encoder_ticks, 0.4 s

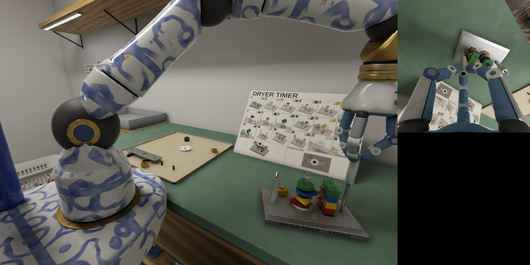R joints 32 41 -36 72 24 75 -169, 387 -438 166, 0 1 -100, -19 98 1, 11, tips 0 -14 145, 11 7 146, -12 6 146. Torso joints 522. Base. Camera -96 -367 320, 79 55 -29, 57 -82 0
2418,2510,1638,2863,2316,2905,126,11,0,-14,145,11,7,146,-12,6,146,522,0,0,2048

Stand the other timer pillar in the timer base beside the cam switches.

2441,2511,1687,2889,2292,2861,138,0,0,-11,145,7,6,145,-5,2,142,523,0,0,2048
